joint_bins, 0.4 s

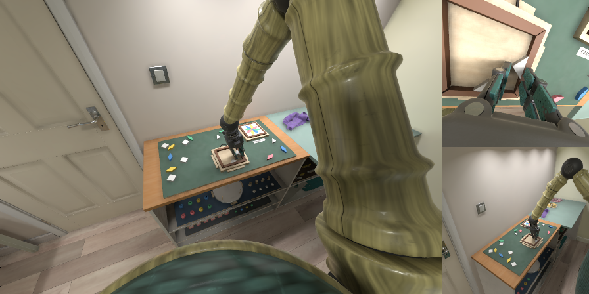R joints 137 -2 9 112 -42 -31 33, 698 -192 51, 6 -27 -96, 21 -94 27, 28. Torso joints 588. Base. Camera 132 -12 642, 73 -10 -68, -14 -99 0

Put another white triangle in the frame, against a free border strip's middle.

130 129 129 128 129 126 126 86 128 128 128 128
